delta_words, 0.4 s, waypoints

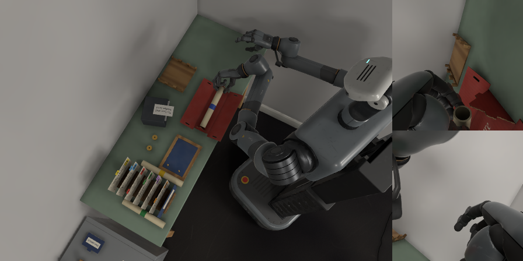R 208 1328 844, -73 65 22, -63 -76 18, 44, tips 17 5 121, 27 88 122, 6 44 75, -13 41 66. L 107 1396 645, -31 78 -54, 88 3 -47, 21, tips 17 -29 124, 25 -67 125, 6 -65 124, -14 -43 57. Base. Camera 2267, -1 95 30, 100 1 0

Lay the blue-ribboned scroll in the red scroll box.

R right 0 open 1t500500500i500500500m500500500r500500500 L down 27 away 1 tipaway 4 tipright 2 close 15t502490498i499507498m500503499r500500500 B500500500
